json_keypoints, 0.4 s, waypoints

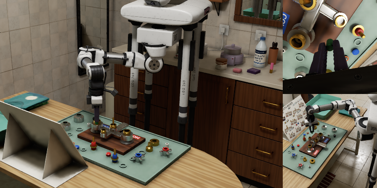R 720 -107 134, 0 0 -100, 87 49 0, 13. Base. Camera 2271 661 935, -88 -31 -36, -35 94 3
{"arm": {"points": [720.0, -107.0, 253.5, 705.3, -114.8, 133.6, 734.3, -98.8, 133.5]}, "base": [0.0, 0.0, 0.000]}

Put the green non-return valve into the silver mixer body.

{"arm": {"points": [728.6, -66.6, 249.5, 719.2, -70.2, 129.5, 736.7, -60.6, 129.6]}, "base": [-0.7, 0.1, 0.000]}
